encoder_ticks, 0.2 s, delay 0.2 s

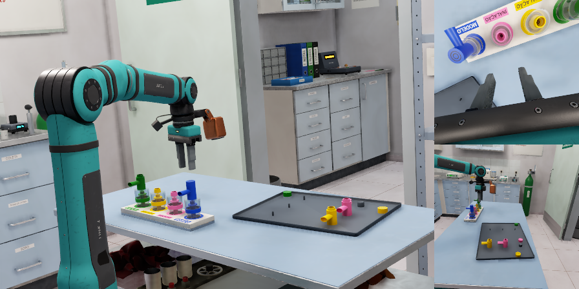R joints -19 -4 104 0 80 30, 588 180 159, 0 1 -100, 20 98 0, 40. Camera -708 -1081 530, 74 65 -17, 64 -76 -8
1836,2006,3229,2052,2956,2389,40

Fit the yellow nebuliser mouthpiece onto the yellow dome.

1973,2010,3247,2047,2936,2247,40
